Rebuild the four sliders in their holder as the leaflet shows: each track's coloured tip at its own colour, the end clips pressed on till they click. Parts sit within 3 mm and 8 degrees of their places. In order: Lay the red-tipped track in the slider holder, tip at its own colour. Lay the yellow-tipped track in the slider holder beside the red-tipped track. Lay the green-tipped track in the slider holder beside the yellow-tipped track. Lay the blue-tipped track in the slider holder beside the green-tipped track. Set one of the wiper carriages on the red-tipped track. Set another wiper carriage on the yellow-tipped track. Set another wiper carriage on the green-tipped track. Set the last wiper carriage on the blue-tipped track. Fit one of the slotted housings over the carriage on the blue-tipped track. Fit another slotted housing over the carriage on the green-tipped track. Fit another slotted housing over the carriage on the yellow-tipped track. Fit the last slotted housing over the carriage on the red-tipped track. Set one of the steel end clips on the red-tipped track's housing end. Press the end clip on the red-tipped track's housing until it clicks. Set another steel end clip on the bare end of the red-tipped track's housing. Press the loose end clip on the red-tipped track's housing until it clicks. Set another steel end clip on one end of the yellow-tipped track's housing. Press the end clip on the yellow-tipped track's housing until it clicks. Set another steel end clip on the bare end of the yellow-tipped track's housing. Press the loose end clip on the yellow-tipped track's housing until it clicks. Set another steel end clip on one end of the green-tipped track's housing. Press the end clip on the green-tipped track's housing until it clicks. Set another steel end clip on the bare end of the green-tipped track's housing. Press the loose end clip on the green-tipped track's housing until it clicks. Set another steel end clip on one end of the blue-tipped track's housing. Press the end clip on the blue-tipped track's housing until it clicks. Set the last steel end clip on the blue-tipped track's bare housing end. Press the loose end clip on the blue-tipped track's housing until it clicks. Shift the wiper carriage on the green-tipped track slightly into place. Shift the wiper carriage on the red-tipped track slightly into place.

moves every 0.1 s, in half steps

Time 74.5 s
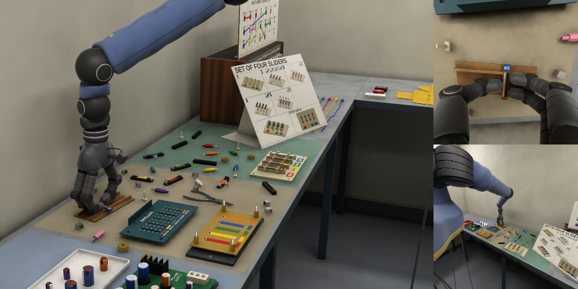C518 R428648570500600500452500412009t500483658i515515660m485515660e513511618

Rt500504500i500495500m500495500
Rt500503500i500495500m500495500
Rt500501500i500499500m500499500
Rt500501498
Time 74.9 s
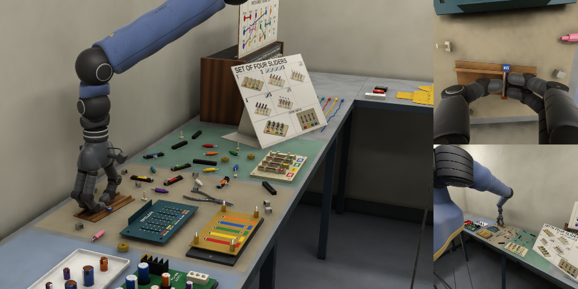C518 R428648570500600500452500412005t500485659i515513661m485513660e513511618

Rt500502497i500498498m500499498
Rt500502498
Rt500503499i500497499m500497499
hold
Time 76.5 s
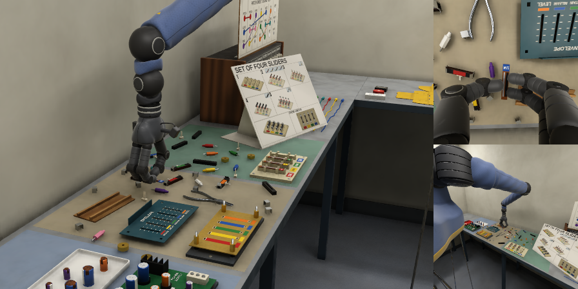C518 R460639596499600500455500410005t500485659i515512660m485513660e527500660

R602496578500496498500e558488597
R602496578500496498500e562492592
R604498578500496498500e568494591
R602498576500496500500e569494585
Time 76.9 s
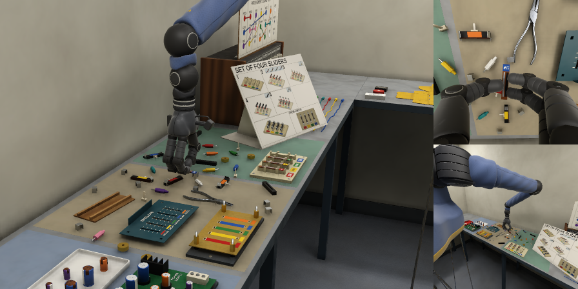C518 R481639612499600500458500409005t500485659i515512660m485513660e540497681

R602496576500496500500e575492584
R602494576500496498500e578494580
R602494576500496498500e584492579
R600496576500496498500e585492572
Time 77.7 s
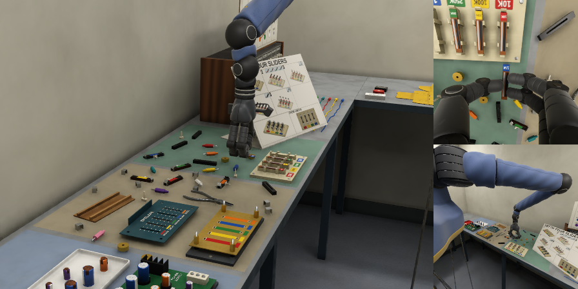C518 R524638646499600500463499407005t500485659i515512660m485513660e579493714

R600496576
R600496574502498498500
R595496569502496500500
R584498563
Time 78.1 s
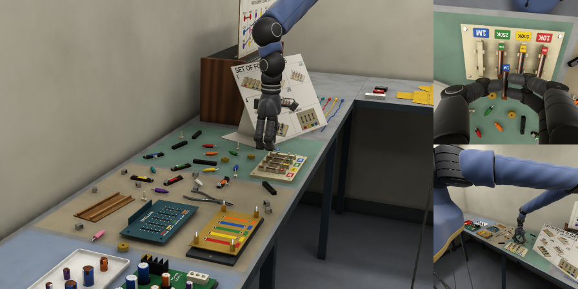C518 R544638661499600500466500406005t500485659i515512660m485513660e602491725

R573504554
R557510542500500498500
R538516527
R522516515
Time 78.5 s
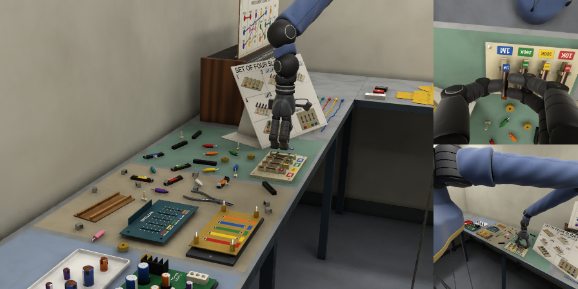C518 R554641670500600500466500406005t500485659i515512660m485512660e616489729

R511510504
hold
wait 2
R502496498
hold
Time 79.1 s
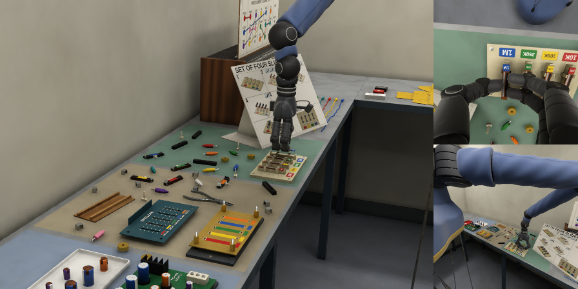C518 R555642670500600500466500406005t500485659i515512660m485512660e616489729

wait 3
R502498498
hold
hold
R502496498
hold
R502498498
R502504500
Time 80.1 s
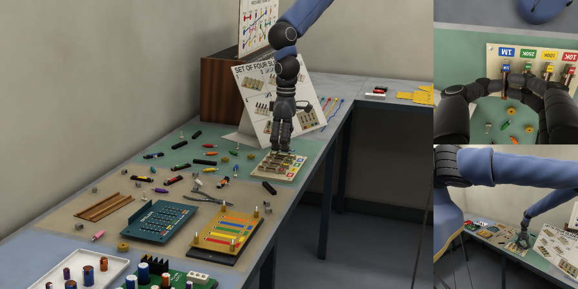C518 R554643670500600500466500406005t500485659i515512660m485513660e616489729

R504510499
R504510499500502500500
R502508498
R502504498
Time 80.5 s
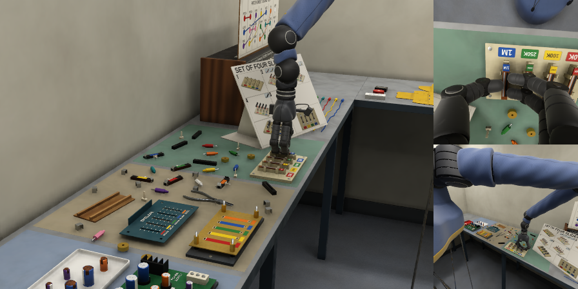C518 R554645670500600500465500406005t500485659i515512660m485513660e615490729

hold
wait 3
Rt500504498i500496498m500497499
Rt500501499i500499499m500499499
Rt500499500i500501500m500501500
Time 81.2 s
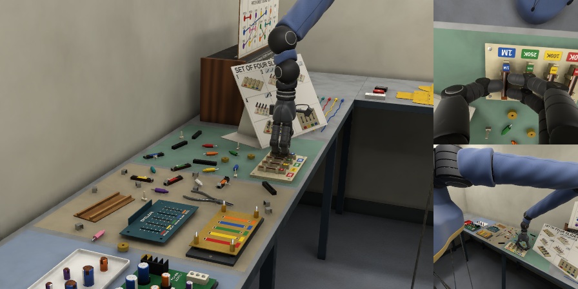C518 R555645670500600500465500406005t500485659i515512660m485512660e614490729

Rt500498500i500502500m500503500
Rt500496500i500504500m500504500
Rt500496500i500506500m500505500
hold
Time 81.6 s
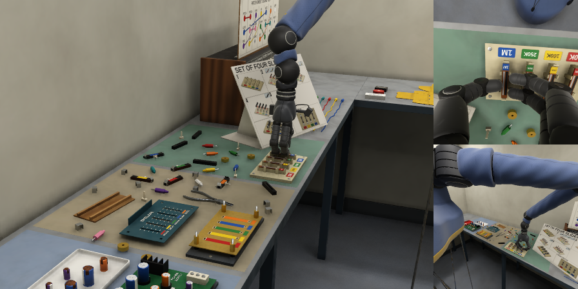C518 R555645670500600500465500406012t500481659i515516660m485516660e614490729

hold
Ri500501500
hold
R502494500
R502484500
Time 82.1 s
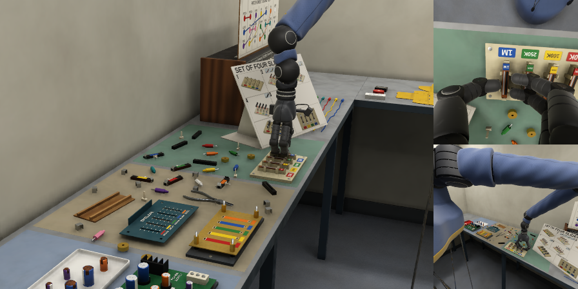C518 R555645670500600500465500406016t500480659i515519660m485518660e615490729

R502470498
R502458498
R502454498
R502460498
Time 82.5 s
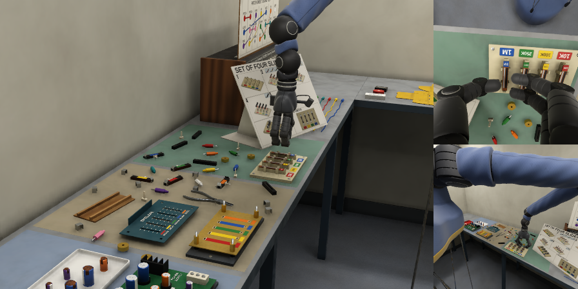C518 R555637670500600500465500406016t500480659i515519660m485518660e619488730

R502470498
R502484498
hold
hold
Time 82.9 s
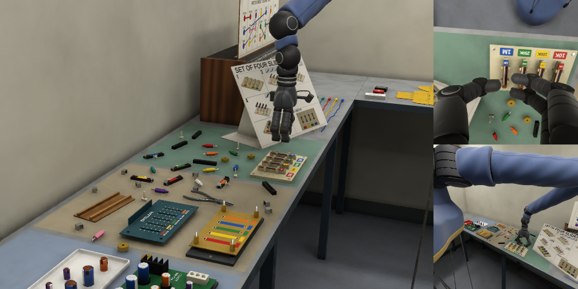C518 R555635670500600500465500406016t500480659i515519660m485518660e621487730

hold
hold
Rt500492507i500508507m500509507
Rt500472518i500530518m500531518
Rt500448519i500549519m500549519
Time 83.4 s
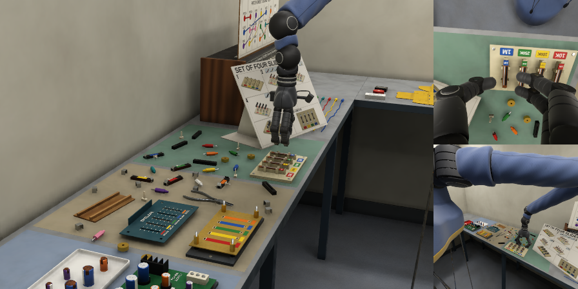C518 R555635670500600500465500406053t500462673i515538674m485538674e621487730

Rt500442510i500555510m500555510
Rt500458500i500538501m500538501
Rt500478496i500524496m500523497
Rm500511498
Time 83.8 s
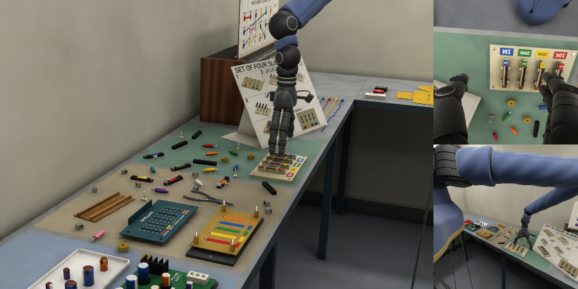C518 R555635670500600500465500406152t500410677i515587679m485587679e621487730

Ri500506499
hold
R502494498t500504500i500495500m500496500
R502486498t500513500i500488500m500488500
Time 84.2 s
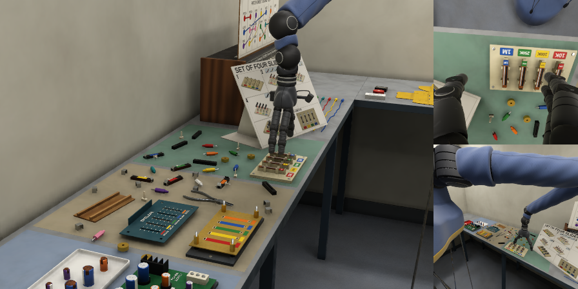C518 R555634670500600500465500406152t500412677i515587679m485587679e621487730

R497478494500502502500i500489500m500489500
R488476488500504502500t500510499i500489499m500490499
R479476481500506500500t500506500i500489500m500490500
R467482470500508500500t500506500i500489500m500489500
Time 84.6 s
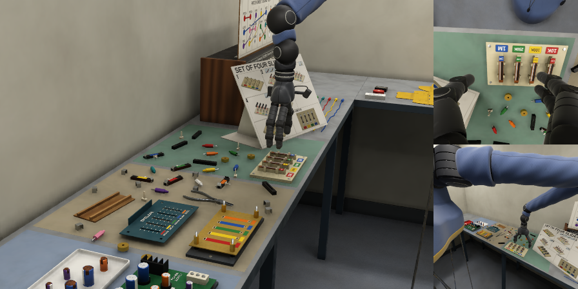C518 R551630667500600500462500408124t500425677i515571678m485572678e620487730

R458486462500510500500t500506500i500488500m500489500
R449492455498512500500t500506500i500489500m500489500
R442494452498514500500t500507500i500489500m500489500e429506482
R440496448500516500500t500508500i500488500m500489500e420502475
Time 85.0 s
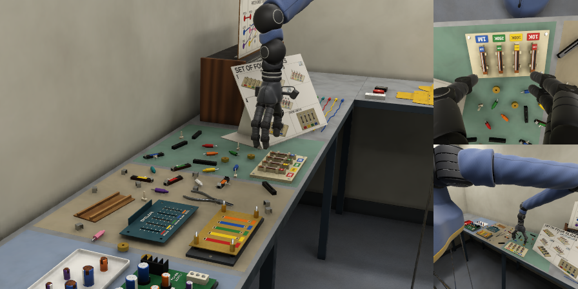C518 R540629658500600499454499411103t500433677i515558678m485558678e608489727

R435496445500518502500t500509500i500488500m500489500
R437500444498520500500t500509500i500488500m500488500
R440500446498520500500t500509500i500488500m500488500
R438496446498520502500t500509500i500488500m500488500
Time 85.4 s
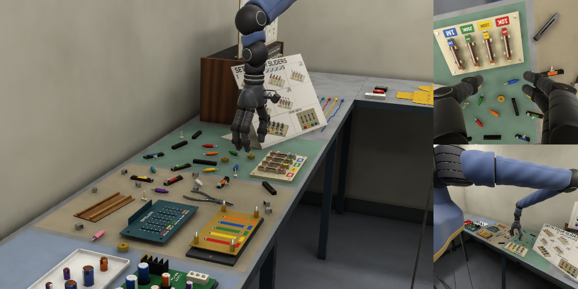C518 R526629647499600498441498419077t500444677i515543678m485544678e591490720

R437496444498522502500t500509500i500488500m500488500e430502466
R438498446498522502500t500511500i500488500m500488500
R435498445498522502500t500512500i500488500m500487500
R438498446498522500500t500512500i500487500m500487500
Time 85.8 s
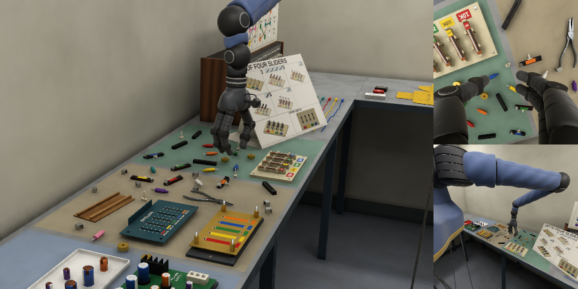C518 R512629635498600497429496430049t500457677i515528678m485530678e576491712

R438498446498522500500t500512500i500487500m500487500
R440498446498522500500t500512500i500494500m500494500
R437498444496524503500t500513500i500495500m500494500e443504458
R437498444496524503500t500513500
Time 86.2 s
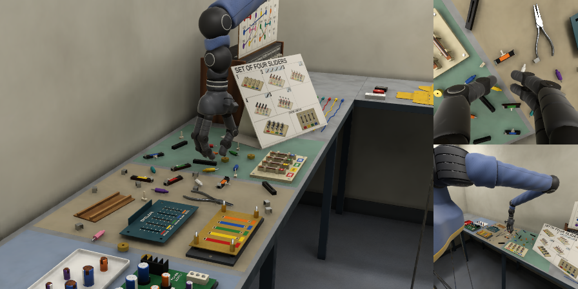C518 R498629624497600495418495443024t500473677i515519678m485520679e563493703

R435498445498522502500t500501499i500497499m500497499
R437498444498522500500t500503498i500496498m500495498
R438498446498522500500t500501500i500499500m500499500
R438498446498522502500t500506500i500498500m500498500
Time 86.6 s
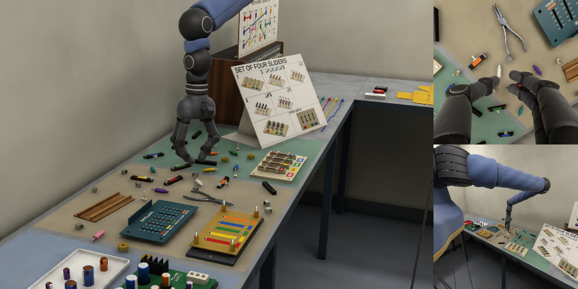C518 R484630613497600494410495457017t500477676i515516678m485516678e551495693

R438498446498520502500t500508499i500496499m500496499e450510447
R438498446498520500500t500509497i500494498m500494498e452506446
R438498446498520500500t500499500i500502500m500502500
R438498446498518500500t500497502i500505502
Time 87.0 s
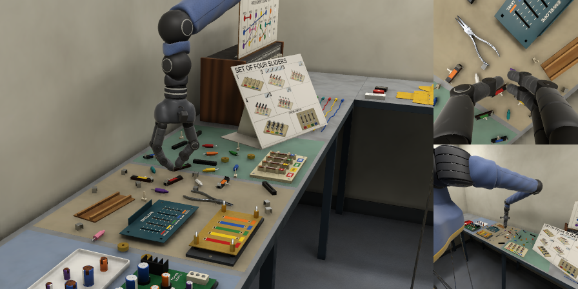C518 R472630603496600493405494470006t500484674i515512677m485513677e541497681

R440500448498516502500t500497502
R444504451498514502500
R451508457498512502500i500501500m500501501e466514448
R460514463498510502500
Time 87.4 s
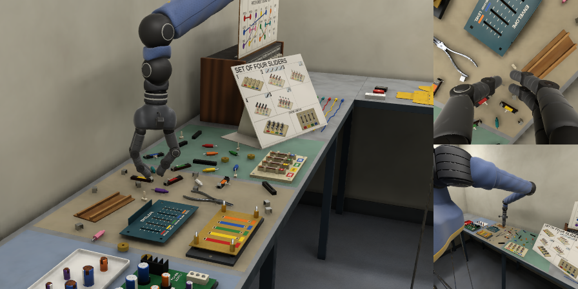C518 R458632592495600492402494481014t500481676i515517678m485517678e533500670

R470520472500508502500
R479524481500506500500
R488524488
R495520493
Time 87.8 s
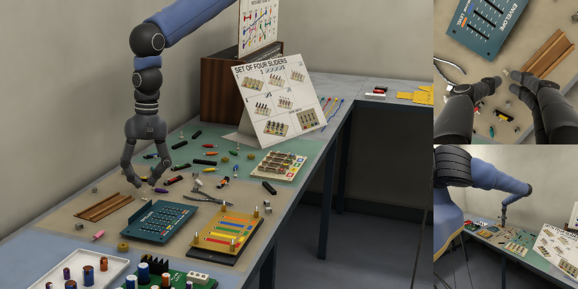C518 R454638589496600492401494484014t500481676i515518678m485517678e529503663

R499514496
hold
R504500497500500502500
hold
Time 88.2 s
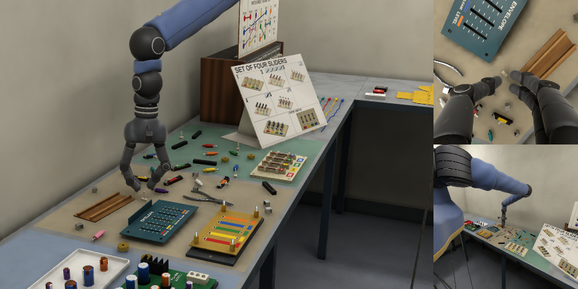C518 R453639588495600492401493484014t500481676i515518678m485517678e529505662

hold
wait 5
R504496499
hold
hold
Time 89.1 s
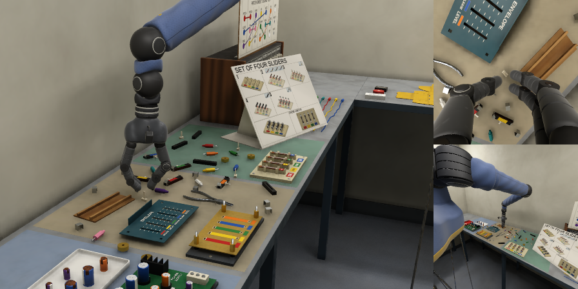C518 R454639588495600492401493484014t500481676i515518678m485517678e529505663

R502496500
hold
R502498500
R502508500
R502520500500498500500
R502524500
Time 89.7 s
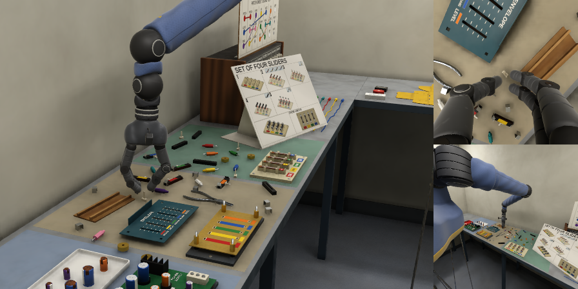C518 R454642589495600492402494484014t500481676i515518678m485517678e529506662

R502520500
hold
R504500497
hold
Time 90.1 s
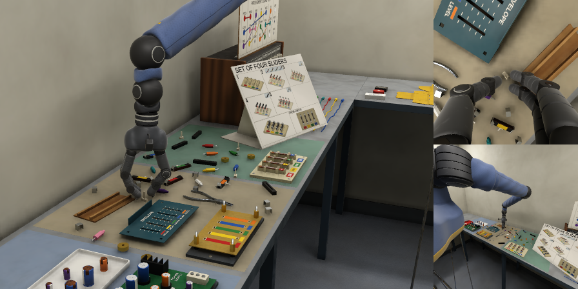C518 R453645589495600492402493483014t500481676i515518678m485517678e529508661

hold
hold
Rt500504500i500495500m500495500
hold
Rt500504500i500494500m500494500
